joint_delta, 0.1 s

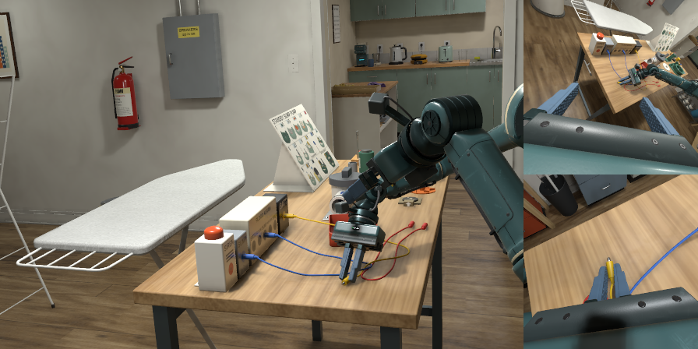R joints 34 60 -50 101 -93 50 -39, 475 -231 866, 30 55 -78, 88 -48 0, 12. L joints 50 48 -22 126 -93 76 17, 434 118 1174, 40 -74 -54, -76 -60 26, 110. Torso joints 430. Base. Camera 521 1094 1415, 10 -97 -22, -99 -8 -7

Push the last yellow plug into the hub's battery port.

R500499500498498499499488 L500499499499500500500500 B500500500
